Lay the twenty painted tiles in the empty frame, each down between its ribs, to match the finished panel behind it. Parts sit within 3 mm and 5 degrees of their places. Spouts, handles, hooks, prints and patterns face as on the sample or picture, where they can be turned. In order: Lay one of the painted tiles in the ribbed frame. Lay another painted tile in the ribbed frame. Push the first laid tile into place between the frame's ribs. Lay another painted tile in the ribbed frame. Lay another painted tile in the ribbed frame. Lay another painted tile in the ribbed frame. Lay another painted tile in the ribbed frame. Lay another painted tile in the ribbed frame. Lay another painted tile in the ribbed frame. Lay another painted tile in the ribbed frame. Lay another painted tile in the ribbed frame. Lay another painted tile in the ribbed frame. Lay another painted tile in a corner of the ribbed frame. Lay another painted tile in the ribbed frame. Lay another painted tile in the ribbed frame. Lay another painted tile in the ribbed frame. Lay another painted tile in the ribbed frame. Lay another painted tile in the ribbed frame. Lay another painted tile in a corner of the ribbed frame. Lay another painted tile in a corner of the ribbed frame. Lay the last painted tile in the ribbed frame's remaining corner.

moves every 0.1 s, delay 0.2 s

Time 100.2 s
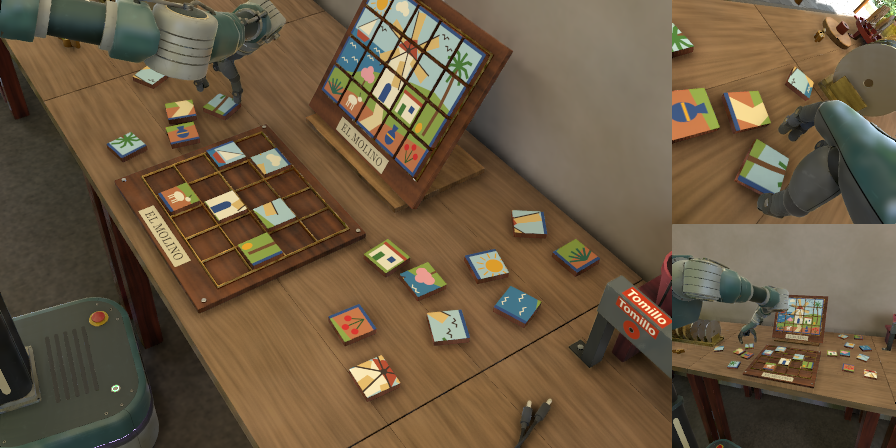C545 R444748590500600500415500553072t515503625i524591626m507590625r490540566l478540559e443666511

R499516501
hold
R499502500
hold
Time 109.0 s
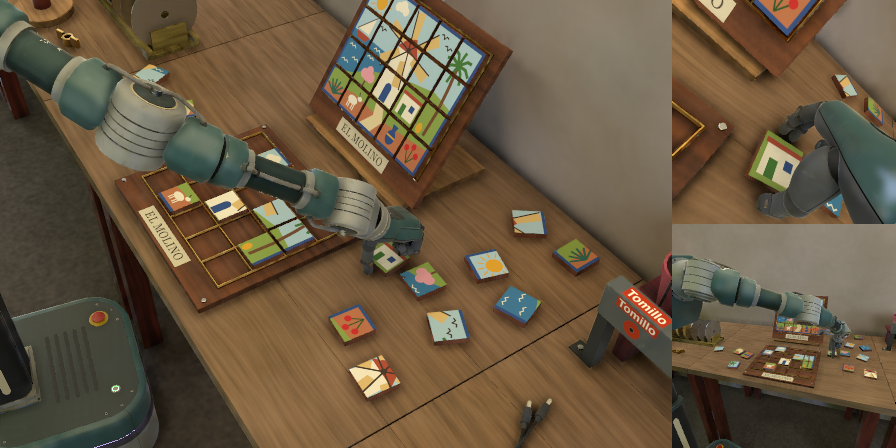C545 R524755483500600500577500564072t515503624i524590625m507590625r490540566l478539560e437666462

R497496500t500512500i500488500m500489500
Rt500512500i500488500m500488500
Rt500502500i500499500m500499500
Rt500506500i500499500m500499500r500500498l501501499
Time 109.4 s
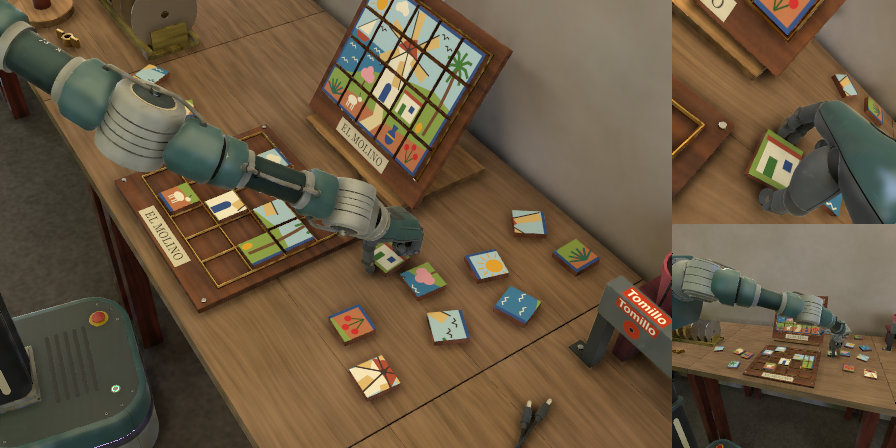C545 R524755482500600500577500564054t515511624i524580625m507581625r490540566l478539560e436665460

R498495501t501512499i500497500m500497499r500500497l501500497
R498487501t501512499i499494500m499495499l501501497
R497478500t501512499i499491499m499492499r500500497
R489471497t500512499r500500497l501500497
R478470493500501500500m500492499l500500498
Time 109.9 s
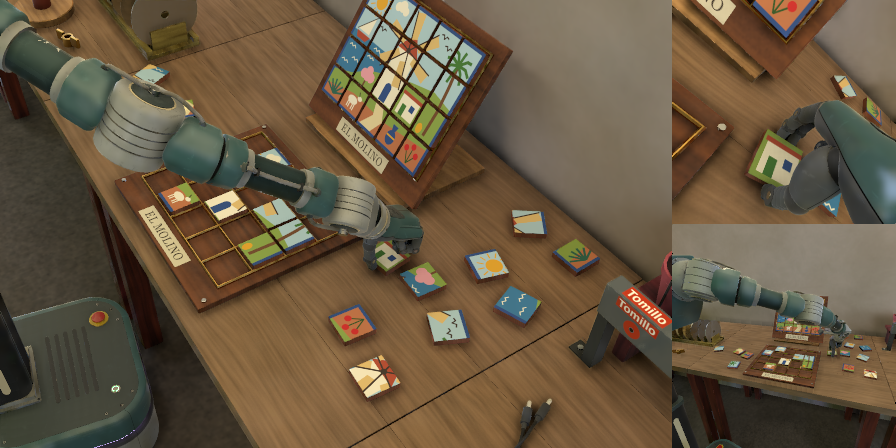C545 R524752482500600500577500564053t515513624i524581626m506581625r490540563l479539557e436661457

R462476488500502500500r500500497l500500498
R449484486500503500500m500494499r500501497l500500498
R440493489499504500500
R438497495499504500500r500501497l500501498e472473467
